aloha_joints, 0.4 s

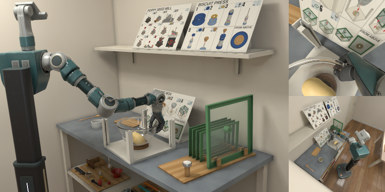R joints -18 44 47 69 54 -86 3, 247 -612 95, -19 54 -82, 62 -58 -53, 0, tips 16 48 122, 22 61 126, 5 61 126, -12 58 122, -28 57 109. Torso joints 905. Base. Camera -1455 -797 710, 97 12 -23, 11 -99 -5
[-0.306, 0.769, 0.828, 1.207, 0.950, -1.499, 0.057, 0.00, 0.016, 0.048, 0.122, 0.022, 0.061, 0.126, 0.005, 0.061, 0.126, -0.012, 0.058, 0.122, -0.028, 0.057, 0.109, 0.905, 0.000, 0.000, 0.000]

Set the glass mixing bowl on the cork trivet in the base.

[-0.297, 0.776, 0.822, 1.185, 0.958, -1.507, 0.050, 0.03, 0.016, 0.046, 0.122, 0.021, 0.065, 0.126, 0.005, 0.064, 0.126, -0.013, 0.061, 0.122, -0.028, 0.060, 0.109, 0.905, 0.000, 0.000, 0.000]
